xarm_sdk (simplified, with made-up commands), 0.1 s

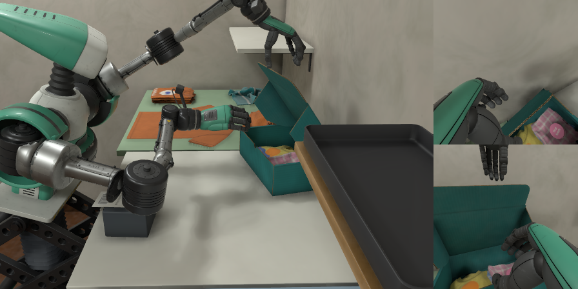R 573 151 987, 62 59 -52, 78 -37 51, 41, tips 15 18 125, 21 74 125, 4 74 125, -13 75 122, -27 77 109. L 698 139 1176, 8 3 -100, -99 -14 -9, 66, tips 15 -6 125, 21 -88 126, 4 -88 125, -12 -88 122, -27 -88 110. Base. Camera 566 -1029 1418, -5 92 -40, 100 5 0
right.set_servo_cartesian([573.1, 150.7, 986.8, 136.0, -43.4, 98.4])
right.set_gripper_position(363)
right.move_thumb(14.9, 18.2, 124.8)
right.move_index(20.8, 74.1, 125.1)
right.move_middle(3.9, 74.3, 125.5)
right.move_ring(-12.5, 74.8, 121.9)
right.move_little(-27.4, 77.1, 109.5)
left.set_servo_cartesian([697.6, 138.7, 1175.5, -175.1, 1.1, -82.0])
left.set_gripper_position(585)
left.move_thumb(15.1, -6.5, 124.8)
left.move_index(20.9, -87.5, 125.6)
left.move_middle(3.8, -87.6, 125.2)
left.move_ring(-12.3, -87.6, 121.9)
left.move_little(-27.5, -88.0, 109.6)
base.move(0.0, 0.0, 0.0)

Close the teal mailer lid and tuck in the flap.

right.set_servo_cartesian([575.4, 164.2, 982.9, 138.5, -35.7, 100.8])
right.set_gripper_position(326)
right.move_thumb(14.9, 20.2, 124.8)
right.move_index(20.8, 72.1, 125.1)
right.move_middle(3.9, 72.3, 125.5)
right.move_ring(-12.5, 73.3, 121.9)
right.move_little(-27.4, 76.1, 109.5)
left.set_servo_cartesian([697.8, 138.9, 1175.7, -175.1, 1.0, -82.0])
left.set_gripper_position(581)
left.move_thumb(15.0, -6.8, 124.8)
left.move_middle(3.9, -87.7, 125.0)
left.move_ring(-12.3, -88.3, 121.8)
left.move_little(-28.3, -88.7, 109.2)
base.move(0.1, 0.0, 0.0)
